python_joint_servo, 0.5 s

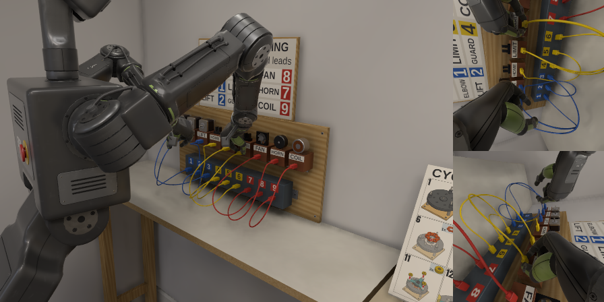R joints 122 2 -141 87 46 7 29, 563 87 193, 62 13 -77, -21 98 0, 1, tips 16 37 123, 15 61 125, 7 45 62, -10 43 56, -22 42 51. L joints 116 39 -123 135 51 -101 74, 418 257 196, 6 69 -72, -100 9 0, 16, tips 15 -25 125, 15 -69 126, 6 -43 74, -10 -41 66, -21 -39 60. Torso joints 411. Base. Camera -157 -803 509, 57 77 -27, 80 -59 1
right.servo_j([2.132, 0.043, -2.465, 1.526, 0.808, 0.127, 0.513])
right.gripper.move(0.001)
right.move_thumb(0.016, 0.037, 0.123)
right.move_index(0.015, 0.061, 0.125)
right.move_middle(0.007, 0.045, 0.062)
right.move_ring(-0.010, 0.043, 0.056)
right.move_little(-0.022, 0.042, 0.051)
left.servo_j([2.026, 0.682, -2.155, 2.349, 0.896, -1.763, 1.285])
left.gripper.move(0.016)
left.move_thumb(0.015, -0.025, 0.125)
left.move_index(0.015, -0.069, 0.126)
left.move_middle(0.006, -0.043, 0.074)
left.move_ring(-0.010, -0.041, 0.066)
left.move_little(-0.021, -0.039, 0.060)
torso.move(0.411)
base.move(0.000, 0.000, 0.000)

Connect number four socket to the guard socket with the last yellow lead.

right.servo_j([2.130, 0.045, -2.463, 1.524, 0.806, 0.122, 0.510])
right.gripper.move(0.017)
right.move_thumb(0.015, 0.025, 0.124)
right.move_index(0.015, 0.071, 0.125)
right.move_middle(0.007, 0.044, 0.068)
right.move_ring(-0.010, 0.041, 0.060)
right.move_little(-0.021, 0.040, 0.054)
left.servo_j([2.027, 0.683, -2.155, 2.352, 0.896, -1.765, 1.287])
left.move_index(0.015, -0.068, 0.126)
left.move_middle(0.006, -0.044, 0.074)
left.move_ring(-0.010, -0.041, 0.065)
